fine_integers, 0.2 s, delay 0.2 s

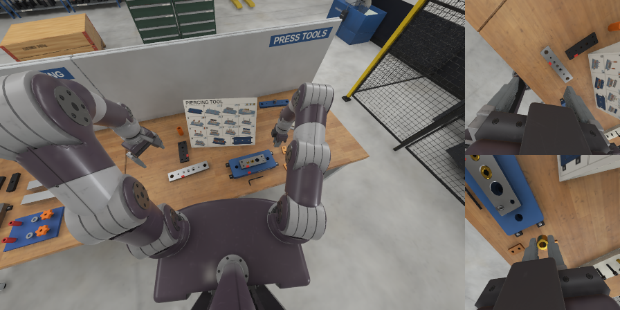R 502 -307 113, 1 -1 -100, 100 -5 1, 22. L 358 296 312, 1 1 -100, 82 -58 0, 94. Base. Camera 10 -6 863, 50 -4 -86, -9 -100 0
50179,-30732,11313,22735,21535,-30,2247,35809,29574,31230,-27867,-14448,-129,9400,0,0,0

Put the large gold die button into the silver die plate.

45768,-21439,9786,22838,21638,-40,125,35803,29625,31224,-27883,-14456,-124,9400,2,-1,-1
